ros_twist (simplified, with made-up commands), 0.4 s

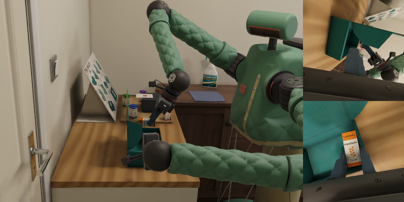R 676 122 111, 49 -16 -86, -34 -94 -2, 28. L 765 376 124, -8 -93 -37, -3 -37 93, 0. Camera 1033 1337 647, -27 -90 -33, -96 27 4

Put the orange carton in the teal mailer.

right_twist: {linear: {x: 0.039, y: 0.062, z: -0.100}, angular: {x: -0.06, y: -0.03, z: 0.28}}
right_gripper: {position: 0.026}
left_twist: {linear: {x: 0.000, y: 0.000, z: 0.000}, angular: {x: 0.00, y: 0.00, z: 0.00}}
left_gripper: {position: 0.000}
